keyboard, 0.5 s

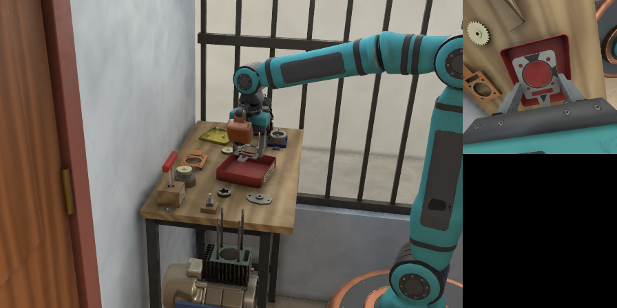R 66 635 1395, -1 100 0, 93 1 -37, 71. Base. Camera 712, 1 42 91, 100 -3 0

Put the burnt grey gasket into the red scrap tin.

> a1 f36 s1 x10
